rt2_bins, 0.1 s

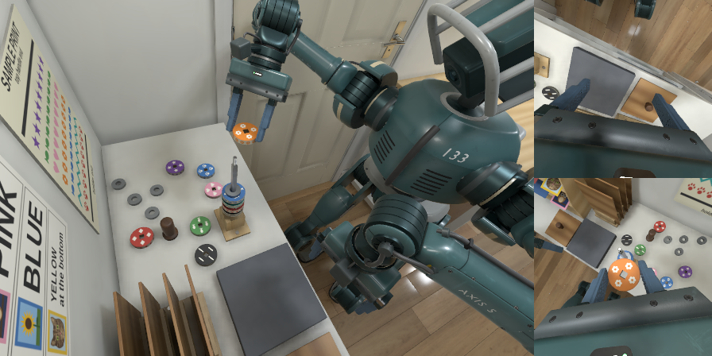R 439 -224 293, 46 28 -85, 51 -86 -1, 53. L 435 84 167, 0 0 -100, 0 100 0, 110. Base. Camera 680 88 637, -46 -44 -77, -79 60 13

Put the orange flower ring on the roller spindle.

0 135 133 127 128 128 128 154 128 128 128 128 128 128 0 128 128 128
